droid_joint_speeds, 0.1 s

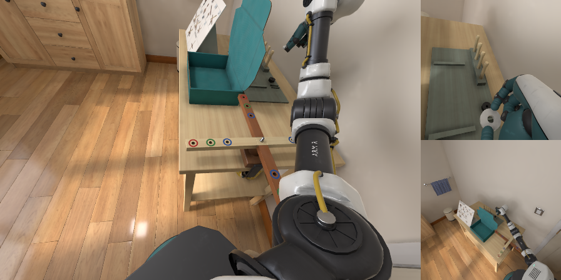R joints 73 66 67 33 -95 37, 470 -737 211, 28 12 -95, 41 -91 0, 14, tips 17 25 107, 18 65 108, 6 44 68, -10 41 60, -22 40 55. Torso joints 159. Base. Head -40 42. Camera 172 -61 435, 39 -47 -79, -62 -77 15

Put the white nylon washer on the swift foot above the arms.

[0.03, -0.03, -0.05, -0.05, 0.01, -0.03, 0.88, 0.000, 0.000, 0.000, 0.000, 0.000, 0.000, 0.000, 0.000, 0.000, 0.000, 0.000, 0.000, 0.000, 0.000, 0.000, 0.000, -0.228, 0.178, -0.07, 0.00, 0.00]
